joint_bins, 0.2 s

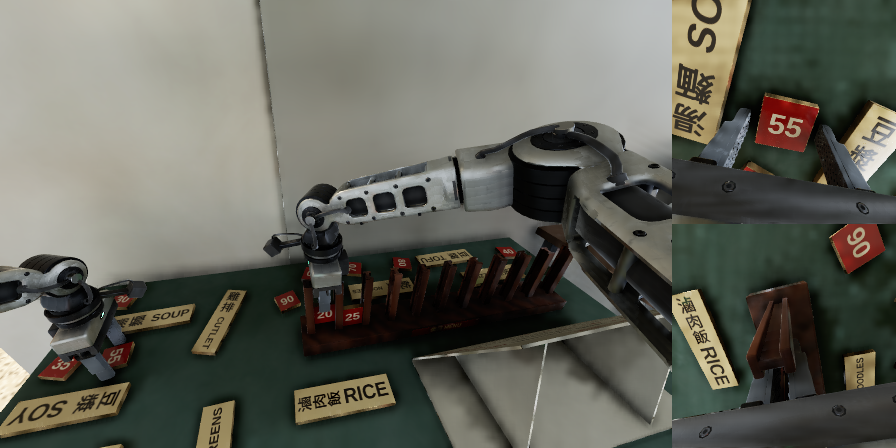R joints 102 19 -115 84 -76 71 -28, 482 -71 105, -1 0 -100, 100 -2 -1, 9. L joints 89 46 -117 70 -80 64 -59, 520 348 14, 0 0 -100, -99 -16 0, 66. Torso joints 352. Base. Camera 128 -19 499, 84 -18 -51, -21 -98 0

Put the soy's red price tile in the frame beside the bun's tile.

124 126 123 126 126 122 128 0 128 128 128 128 128 128 128 153 128 128 128 128
